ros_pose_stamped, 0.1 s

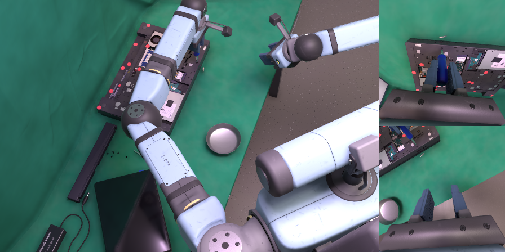R 598 -127 919, 61 29 -74, 43 -90 0, 36. L 755 45 880, 0 0 -100, -63 77 0, 19. Camera -217 434 2236, 46 -16 -87, -41 -91 -4
right_pose: {position: {x: 0.5975, y: -0.1273, z: 0.9191}, orientation: {x: -0.911, y: -0.203, z: -0.350, w: 0.079}}
right_gripper: {position: 0.0359}
left_pose: {position: {x: 0.7555, y: 0.0454, z: 0.8802}, orientation: {x: -0.336, y: 0.942, z: 0.000, w: 0.000}}
left_gripper: {position: 0.0187}

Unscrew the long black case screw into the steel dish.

right_pose: {position: {x: 0.5974, y: -0.1272, z: 0.9192}, orientation: {x: -0.911, y: -0.203, z: -0.350, w: 0.079}}
left_pose: {position: {x: 0.7555, y: 0.0455, z: 0.8762}, orientation: {x: -0.235, y: 0.972, z: 0.000, w: 0.000}}
left_gripper: {position: 0.0005}
